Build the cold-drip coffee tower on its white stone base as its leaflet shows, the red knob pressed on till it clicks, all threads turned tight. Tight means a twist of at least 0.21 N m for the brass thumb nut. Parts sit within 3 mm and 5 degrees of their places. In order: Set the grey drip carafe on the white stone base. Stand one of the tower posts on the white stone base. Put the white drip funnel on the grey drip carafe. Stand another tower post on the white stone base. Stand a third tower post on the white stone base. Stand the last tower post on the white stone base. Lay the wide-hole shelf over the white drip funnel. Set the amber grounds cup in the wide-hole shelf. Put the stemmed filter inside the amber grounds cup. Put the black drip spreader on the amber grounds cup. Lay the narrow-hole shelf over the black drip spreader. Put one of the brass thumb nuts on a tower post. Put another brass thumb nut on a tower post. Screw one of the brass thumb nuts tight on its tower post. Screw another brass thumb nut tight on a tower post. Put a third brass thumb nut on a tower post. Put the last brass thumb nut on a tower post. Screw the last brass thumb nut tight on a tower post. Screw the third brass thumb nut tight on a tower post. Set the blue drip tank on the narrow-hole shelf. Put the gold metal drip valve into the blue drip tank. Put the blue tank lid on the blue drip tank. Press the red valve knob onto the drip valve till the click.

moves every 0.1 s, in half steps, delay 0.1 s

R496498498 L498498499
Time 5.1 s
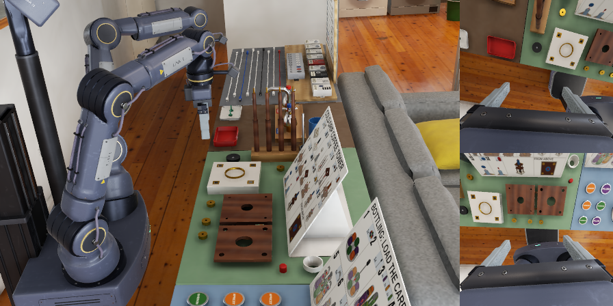C527 R475646575500600500504500400110e429594511 L467655682500600500504500400110e400595640

R496494498 L498494499
R499484497e500486500 L497484496e500486500
R499470497e500468500 L497468496e500468500
R496456498e500456500 L497454496e500456500
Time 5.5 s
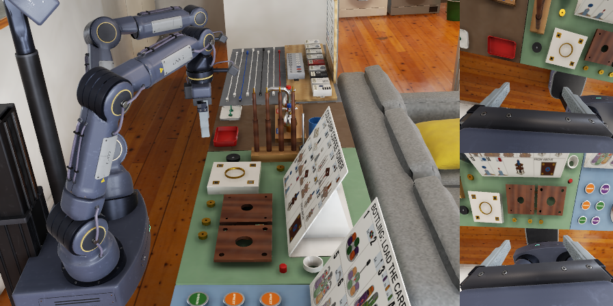C527 R475644575500600500504500400110e429593511 L467653682500600500504500400110e400594640

R496446498e502454501 L498444499e502454501
R499442497e502454501 L498442499e502454501
R499450497e502454501 L498448499e502454501
R498452499e500454500 L497452496e500454500
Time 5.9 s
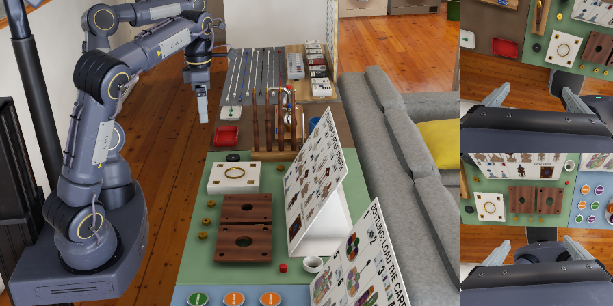C527 R475633575500600500504500400110e429584511 L467642682500600500504500400110e400585640

R496456498e500456500 L497456496e500456500
R496454498e500456500 L496454498e500456500
R497454496e500456500 L498454499e500456500
R499456497e500456500 L499454497e500456500
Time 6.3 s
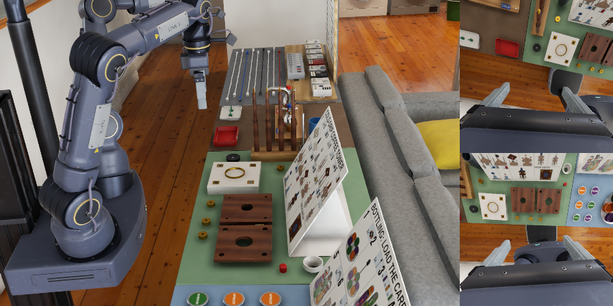C527 R475624575500600500504500400110e429574511 L467633682500600500504500400110e400575640

R499456497e500456500 L499456497e500456500
R496462498e500456500 L496460498e500456500
R496472498e501460498 L496472498e500460500
hold
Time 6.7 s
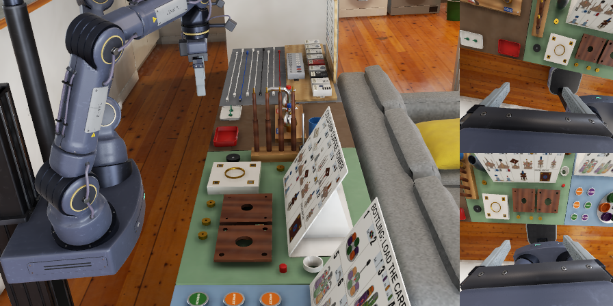C527 R475616575500600500504500400110e429565511 L467625682500600500504500400110e400566640

hold
hold
hold
hold
B501503499
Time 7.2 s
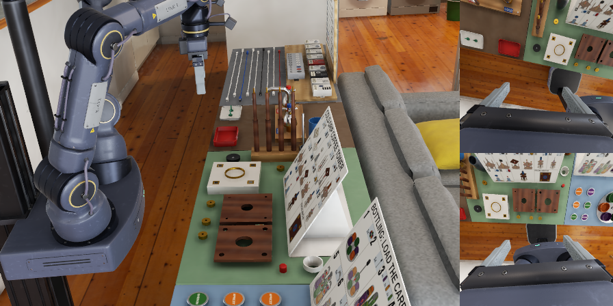C527 R475615575500600500504500400110e429562511 L467624682500600500504500400110e400563640

B504511497
B508522495
B513533493
B517543490
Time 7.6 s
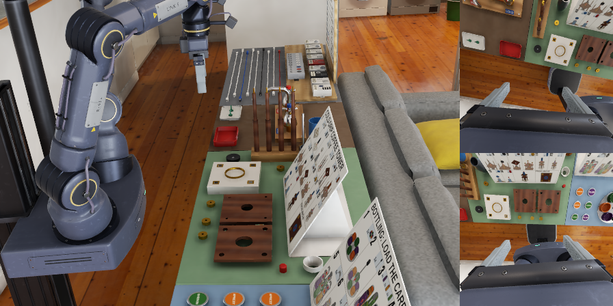C527 R476615577500600500504500400110e430562515 L469624685500600500503500400110e402563645

B520552487
L499498502 B523558486
B524561486
B526565485
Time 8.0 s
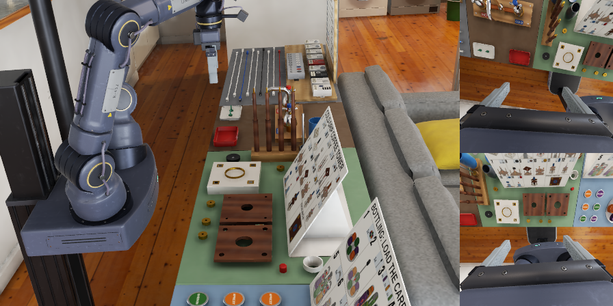C527 R484615595500600500500500400110e436563534 L480624703500600500500500400110e412563664

B525566484
B524562485
B523559486
B520551488
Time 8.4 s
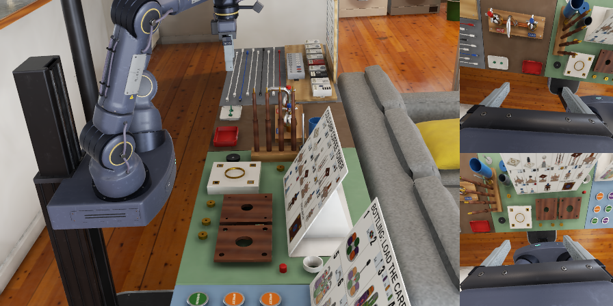C527 R495615618500600500496500400110e444563558 L496624725500600500496500400110e426563690

B518546489
B514535491
B510526494
B505514497
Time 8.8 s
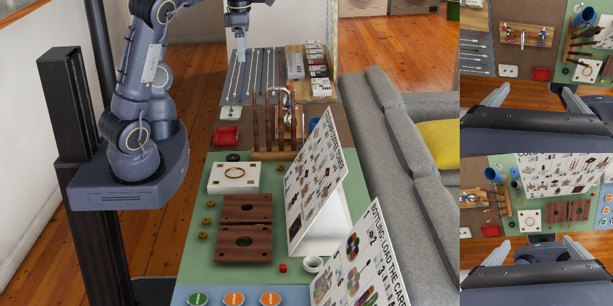C527 R504615634500600500493500400110e451562575 L508624741500600500493500400110e437563707

hold
hold
hold
hold
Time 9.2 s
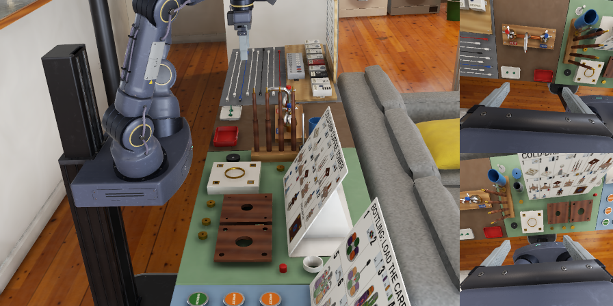C527 R505615636500600500492500400110e452562578 L510624743500600500492500400110e438563710

hold
hold
hold
hold
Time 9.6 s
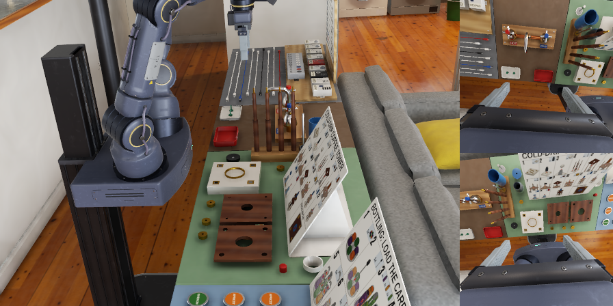C527 R505615636500600500492500400110e452562579 L510624744500600500492500400110e439563710

hold
hold
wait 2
R502518501500498500470
R506540506500494500500 L497500496500500500460
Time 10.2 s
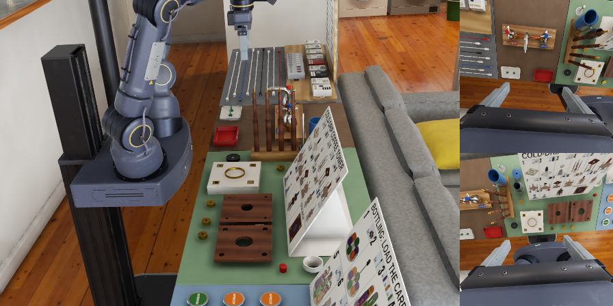C527 R505615636500600500492500400110e452562578 L510624744500600500492500400110e439563710

R516570509500484500500 L498506483500500500460
R525588512500470500500 L498514467500500500460
R535598515501454498500 L500530443
R545600518501442498500 L501546420500500500460
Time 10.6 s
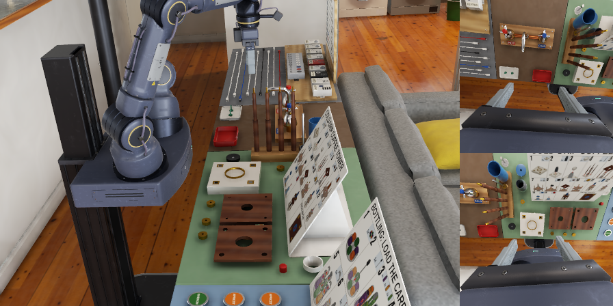C527 R510630639499600499508499400080e456564580 L510626740500600500492500400087e438563710

R554598523501432498500 L502554405500500500460
R558592527501428498500 L502554401500500500464
R560590533501430498500 L502552396
R560590536501434498500 L502550394
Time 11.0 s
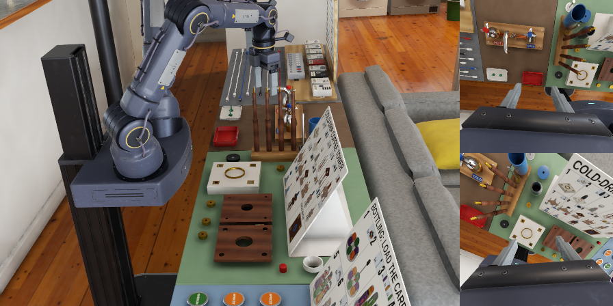C527 R521651644500600500553500415080e469572585 L511638721500600500492500400055e436562709

R560590536500444500500 L499552394
R559588537501452498500 L500552397
R558594536501462498500 L497554398
R555594533501472498500 L496552409
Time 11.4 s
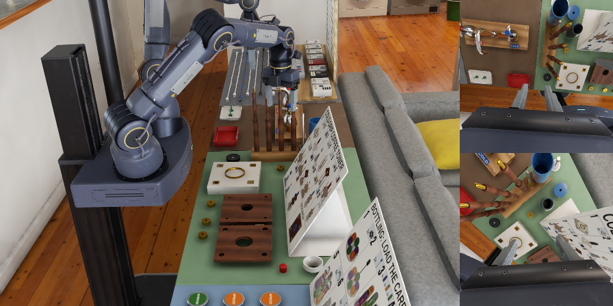C527 R534670652500600500582500442080e484586594 L512649699500600500492500400034e438563709

R553596527501480498500 L493542430
R553596520501486498500 L495528451
R552596513 L497514473
R551590503501498498500
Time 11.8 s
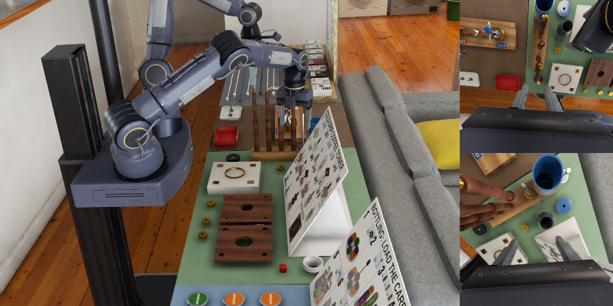C527 R545690658499600500589500454080e493603603 L511657686500600500492500400034e444563708

R539568496
R528548490
R515520494
R505506496
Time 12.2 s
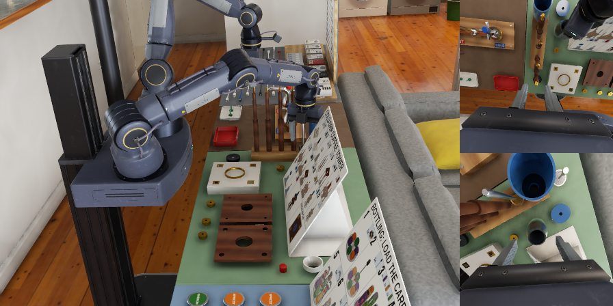C527 R553704657500600500589500454080e498617607 L512657686500600500492500400034e445564708

hold
R496498498
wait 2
R496496498 L496498498
L496498495
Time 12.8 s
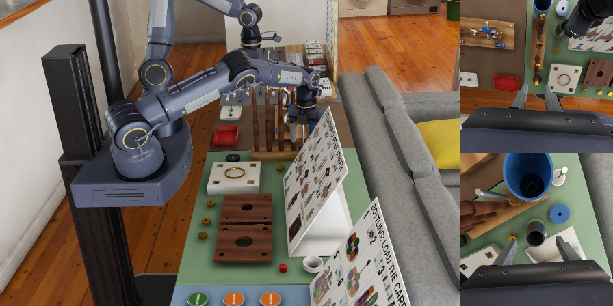C527 R553704657500600500589500454080e498618607 L512657686500600500492500400034e445564708

R496496498
hold
hold
hold
R497510501
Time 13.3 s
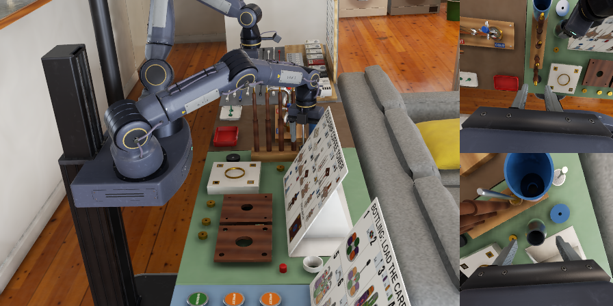C527 R553704657500600500589500454080e498618607 L511657685500600500492500400034e445564708

R497524501
R497536501
R498542499
R496546498
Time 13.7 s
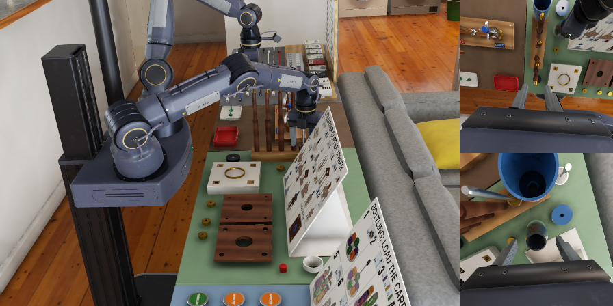C527 R553709657500600500589500454080e499620608 L511657685500600500492500400034e445564708

R496548498
R498542499
R499530497
R499512497
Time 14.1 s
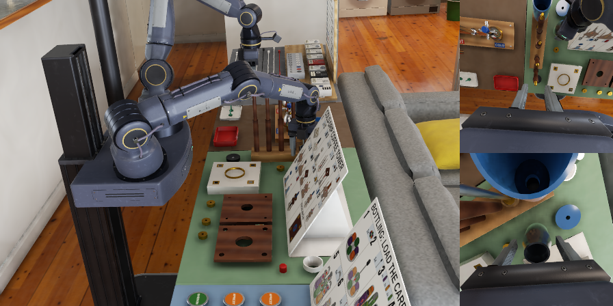C527 R553718658500600500589500454080e500626609 L511657685500600500492500400034e445564708

hold
hold
R498498499500500500469
hold
hold
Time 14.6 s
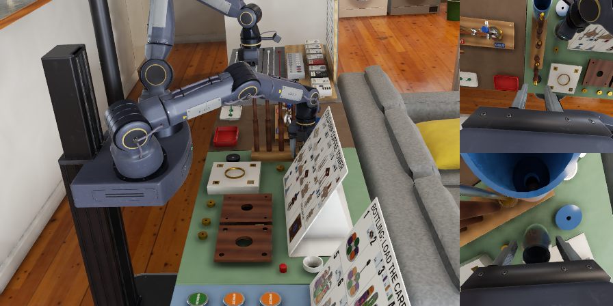C527 R553719657500600500589500454080e500628609 L511657685500600500492500400034e445564708

hold
hold
hold
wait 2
R496482498
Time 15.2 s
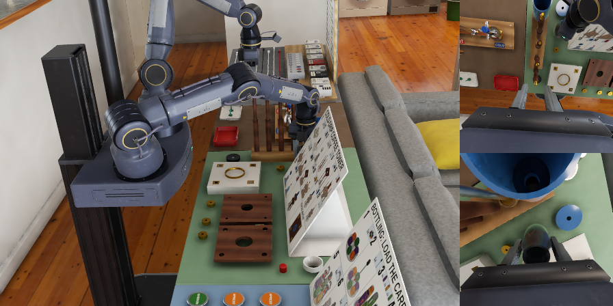C527 R553720658500600500589500454058e500628610 L511657685500600500492500400034e445564708

R493466501
R480460507
R462466511
R436470501e490438481
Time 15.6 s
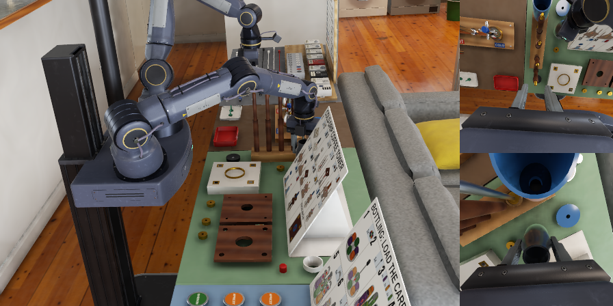C527 R550714659500600500589500454058e499623609 L511657685500600500492500400034e445564708

R414474487e485422469
R403476469e480416462
R394476460e473414462
R390476455e466420466
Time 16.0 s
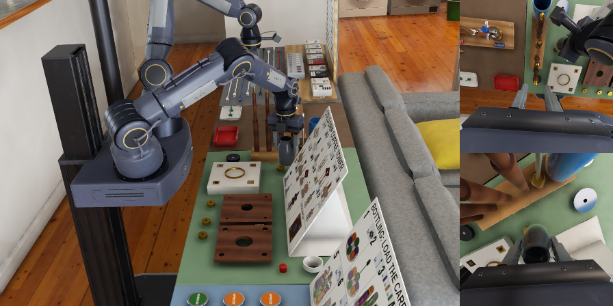C527 R533709655501600500589500454058e496608604 L511657685500600500492500400034e445563708

R387480460e463428473
R384484466
R386486474
R389494482 L498498499
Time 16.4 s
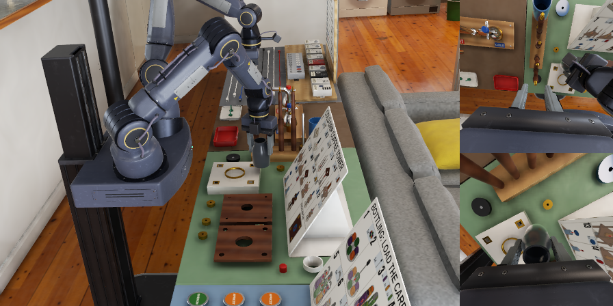C527 R511705648500600500589500454058e488592598 L511657685500600500492500400034e445564708

R397500491
R421508498
R448512499
R475510500
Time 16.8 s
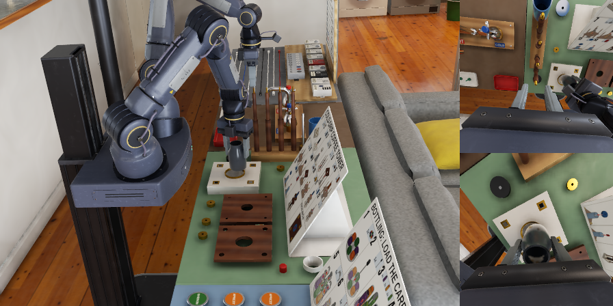C527 R492706646500600500589500454058e480584601 L511657686500600500492500400034e445564708

hold
hold
hold
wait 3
R496510498
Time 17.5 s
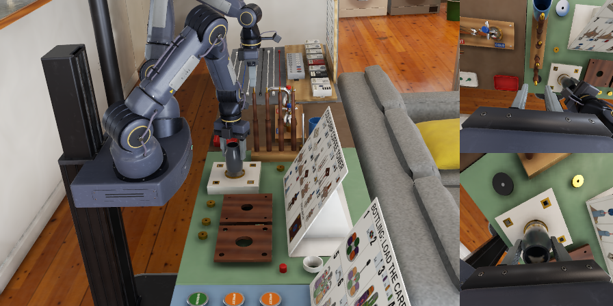C527 R491707646500600500589500454058e480584602 L511657686500600500492500400034e445564708

R496522500
R496528500
R498522499
hold
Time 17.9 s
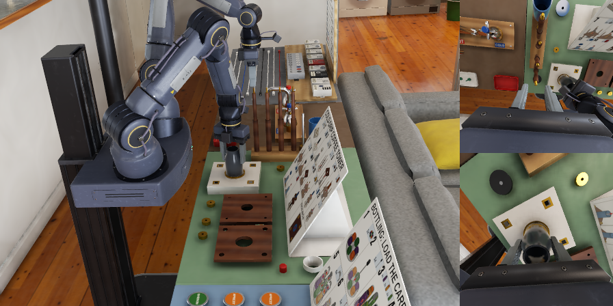C527 R490712646500600500589500454058e481586605 L511657686500600500492500400034e445564708

hold
hold
R499504497500500500515
hold
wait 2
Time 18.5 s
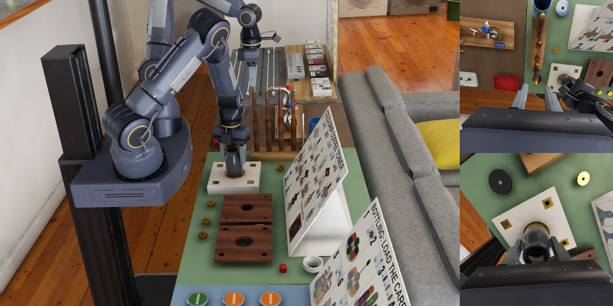C527 R490712646500600500589500454058e481587606 L511657685500600500492500400034e445564708

hold
R496498498
R496486498
R498468499
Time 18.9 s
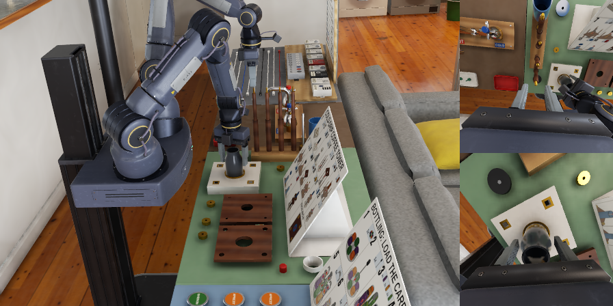C527 R490713646500600500589500454073e481587606 L511657686500600500492500400034e445564708

R498448499
R496436498
R499434493
R504446484
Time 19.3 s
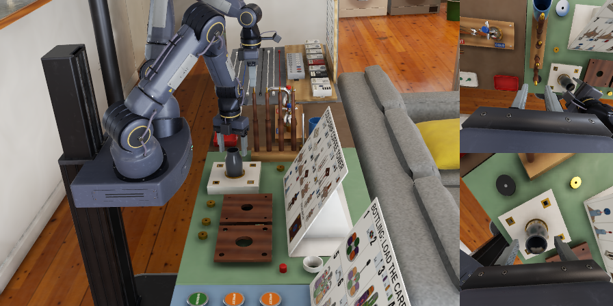C527 R490702646500600500589500454073e478582601 L511657686500600500492500400034e445564708

R513456464
R524460436
R531464410
R532472397
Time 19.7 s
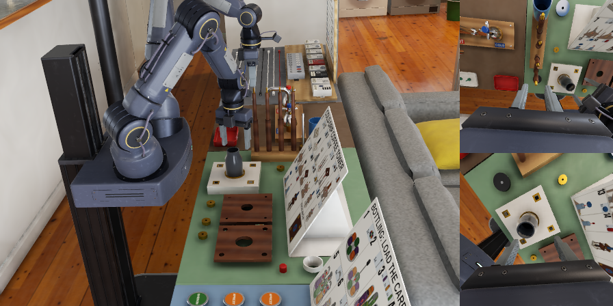C527 R494693637500600500589500454073e475577590 L511657686500600500492500400034e445564708

R530480391
R530486388501498498500
R525494388501496498500
R523500387
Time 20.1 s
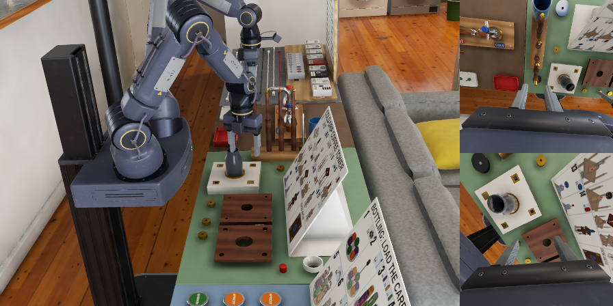C527 R501689615500600501589500455073e471573572 L511657685500600500492500400034e445564708

R522504389501496498500
R520508390501494498500
R517512386501492498500
R518514389501490498500
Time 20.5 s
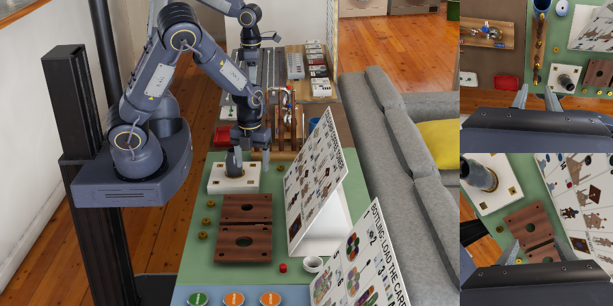C527 R506690592501600502591500458073e467573558 L511657685500600500492500400034e445564708

R518516389504488497500
R515520390504488497500
R515522390504486497500
R519524392505484498500
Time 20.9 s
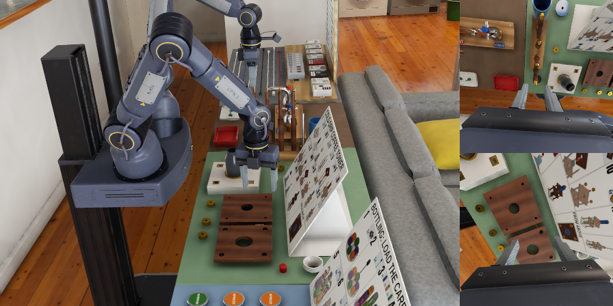C527 R509694569502600505594500466073e463575545 L511657685500600500492500400034e445564708

R520526393506482497500
R524528394508480498500
R532530401508476498500
R540532403508474498500
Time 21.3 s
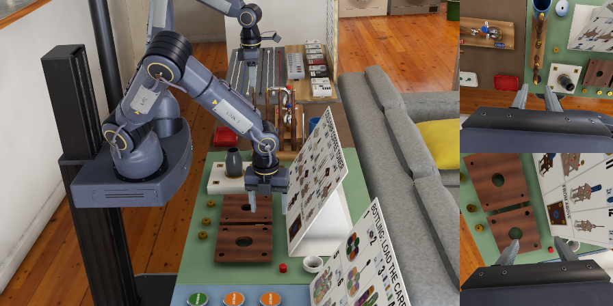C527 R514700548502599511598501479073e461582533 L511657685500600500492500400034e445564708

R553536413511472497500
R566540422511472497500
R574546440508476498500
R576552457505484498500
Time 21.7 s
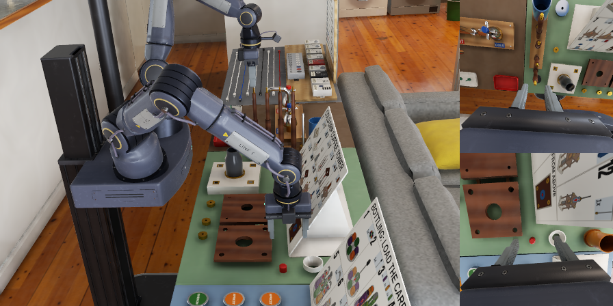C527 R527708530500598519600500498073e465597521 L511657685500600500492500400034e445564708

R565552474503490499500
R549542486
R528526495
R512510500
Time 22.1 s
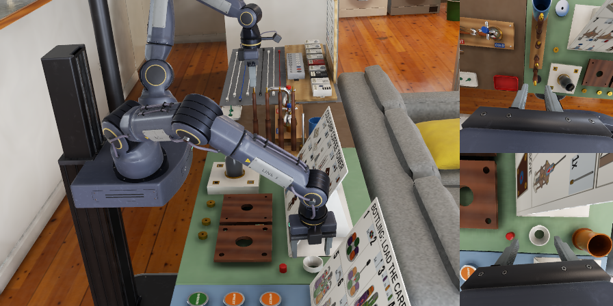C527 R539718525499598521600500504073e475614519 L511657685500600500492500400034e445564708

hold
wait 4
R499498502
hold
hold
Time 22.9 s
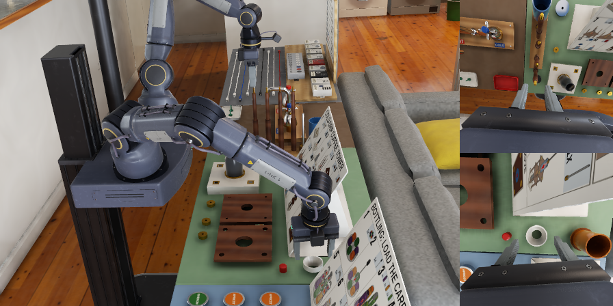C527 R540719525500598521600500504073e476616519 L511657685500600500492500400034e445564708

R500510509500498500500 L500514504501502498500
R500524516 L503530506
R498534515 L502546505
R498534508 L501554503
R497532501 L496566503
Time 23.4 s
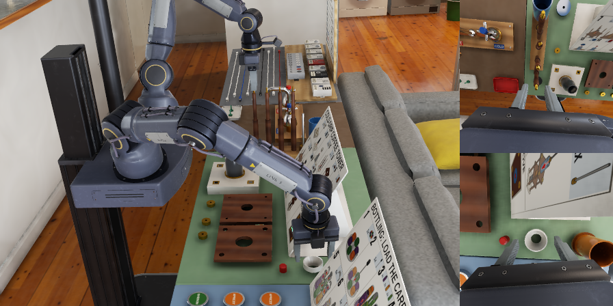C527 R540723527499598521600500505073e478618520 L512663686500600500491500400034e448564709

R500526500 L497570501
R499516502 L497560501
L499542502
L497520501
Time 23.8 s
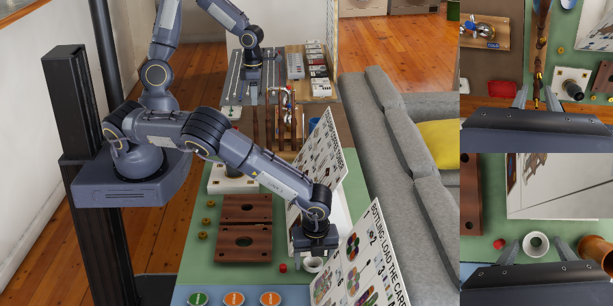C527 R540728527499598521600500505073e479622519 L512676686500600500491500400034e456567709

R497498501
hold
R497498501500500500468 L499498502500500500466
hold
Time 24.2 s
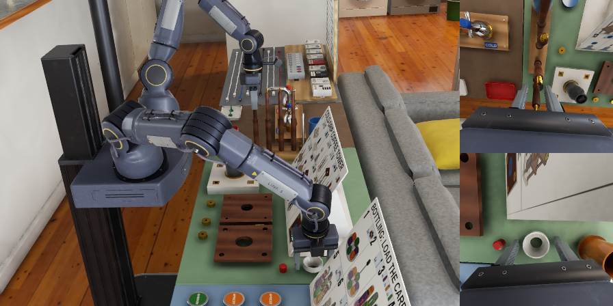C527 R540729527499598521600500505073e479622519 L512679686500600500491500400034e458568709

hold
hold
hold
hold
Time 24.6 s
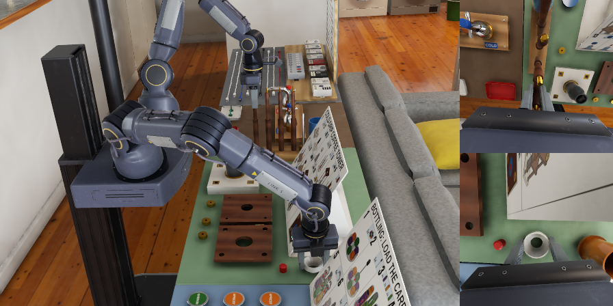C527 R540729527499598521600500505050e479622519 L512679686500600500491500400013e458568709

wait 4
L498500504
hold
hold
L498500504
hold
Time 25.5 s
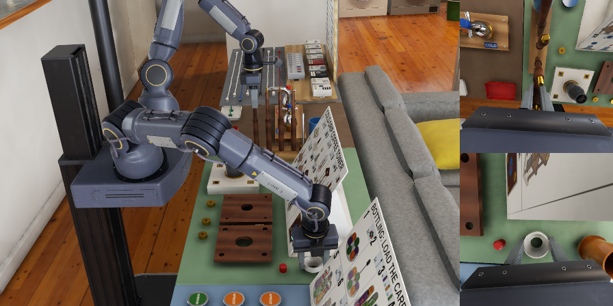C527 R540728527499598521600500505050e479622519 L512679686500600500491500400012e458568709

R500494500
R499478502e493492496
R497454501
R489424499
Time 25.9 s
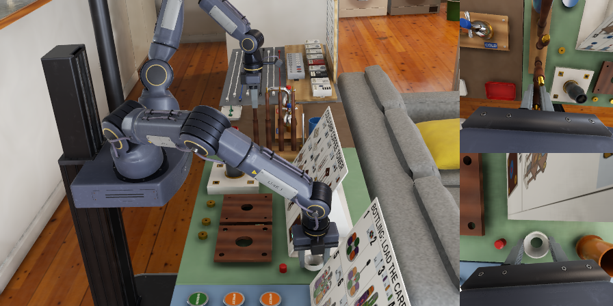C527 R540726528499598521600500505050e479621519 L512679686500600500491500400012e458568709

R483402502
R469392510
R457394520
R448406540
